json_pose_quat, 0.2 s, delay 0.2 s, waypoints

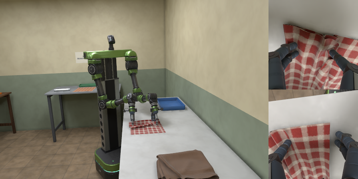R 506 -67 17, 0 1 -100, -84 54 0, 111, tips 0 -65 145, 12 63 147, -12 62 147. L 636 100 19, 0 0 -100, 93 -37 0, 79, tips 0 50 146, 12 -48 147, -12 -44 147. Base. Camera 1992 -1002 709, -82 53 -21, 55 83 -4
{"right": {"position": [0.506, -0.067, 0.017], "rotation": [0.001, -0.478, 0.878, 0.003], "gripper": 0.111, "thumb": [0.000, -0.065, 0.145], "index": [0.012, 0.063, 0.147], "middle": [-0.012, 0.062, 0.147]}, "left": {"position": [0.636, 0.100, 0.019], "rotation": [0.001, 0.826, 0.563, 0.001], "gripper": 0.079, "thumb": [0.000, 0.050, 0.146], "index": [0.012, -0.048, 0.147], "middle": [-0.012, -0.044, 0.147]}, "base": [0.000, 0.000, 0.000]}

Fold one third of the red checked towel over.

{"right": {"position": [0.504, -0.066, 0.031], "rotation": [-0.001, -0.477, 0.879, 0.006], "gripper": 0.091, "thumb": [0.000, -0.055, 0.146], "index": [0.012, 0.056, 0.147], "middle": [-0.012, 0.056, 0.147]}, "left": {"position": [0.633, 0.102, 0.031], "rotation": [-0.004, 0.826, 0.563, -0.003], "gripper": 0.093, "thumb": [0.000, 0.054, 0.146], "index": [0.012, -0.053, 0.147], "middle": [-0.012, -0.053, 0.147]}}
